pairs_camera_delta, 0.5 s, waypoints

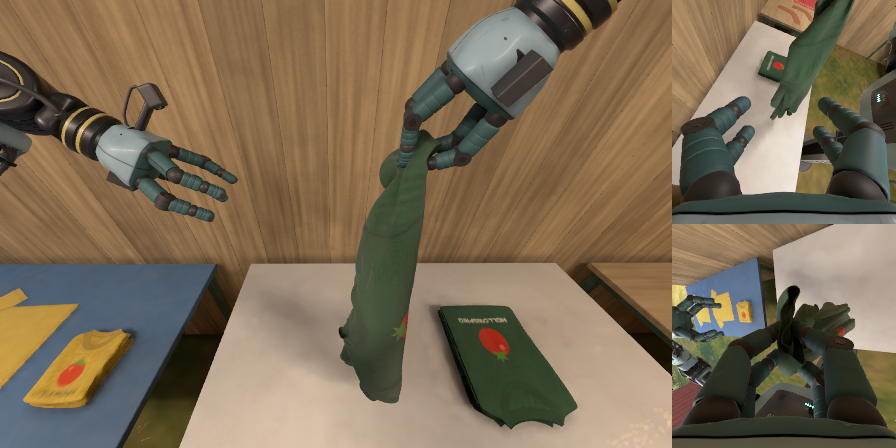R 94 -88 273, -48 49 72, 85 44 27, 0, tips 18 -2 131, 19 11 132, -19 8 132, -19 -8 132. L -179 -46 339, 80 44 40, 22 40 -89, 69, tips 19 43 131, 19 -42 131, -19 -43 131, -19 43 131. Base. Head 0 38. Camera 852, 0 -79 -62

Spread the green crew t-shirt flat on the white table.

R: position x=+9 y=-12 z=-6 rotation rx=+9.4 ry=-5.1 rz=-10.5 grip=+1 thumb thumb_x=+0 thumb_y=+31 thumb_z=-23 index index_x=+0 index_y=-45 index_z=-36 middle middle_x=+0 middle_y=-43 middle_z=-38 ring ring_x=+0 ring_y=+43 ring_z=-38 | L: position x=+7 y=+47 z=+42 rotation rx=+1.9 ry=+0.7 rz=-2.5 grip=+1 thumb thumb_x=+0 thumb_y=+0 thumb_z=+0 index index_x=+0 index_y=+0 index_z=+0 middle middle_x=+0 middle_y=+0 middle_z=+0 ring ring_x=+0 ring_y=+0 ring_z=+0 | base forward=+0 left=+0 turn_left=+0.0
